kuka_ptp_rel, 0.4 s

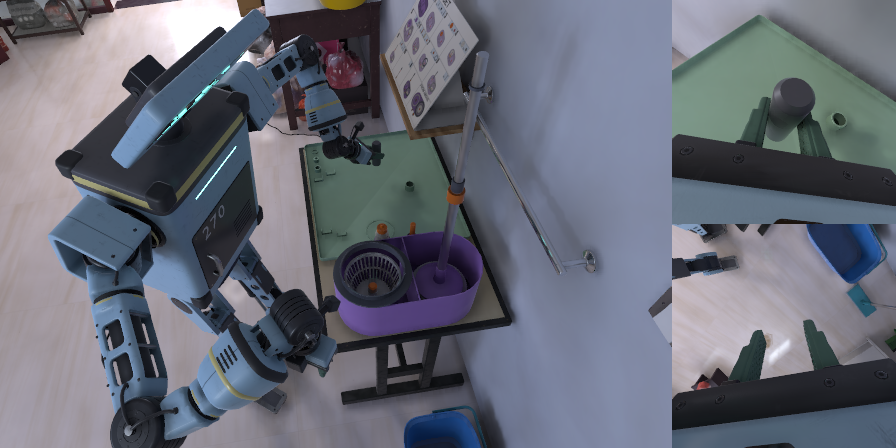R joints 75 49 -55 111 81 -111 -30, 416 -262 1077, 0 0 -100, 100 -7 0, 45. L joints 30 87 -83 113 -7 -68 138, 266 620 845, 46 68 -58, 83 -56 0, 32. Torso joints 515. Base. Camera 654 -549 1959, -28 57 -77, 93 37 -7

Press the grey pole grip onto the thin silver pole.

R: PTP_REL {A1 -0.01, A2 0.06, A3 0.04, A4 0.18, A5 0.05, A6 -0.02, A7 0.11}
L: PTP_REL {A1 -0.07, A2 0.04, A3 -0.06, A4 0.04, A5 -0.13, A6 -0.01, A7 0.18}
L: GRIP(0.0)
SET_base({forward -0.1, left 0.0, turn_left -8.15})
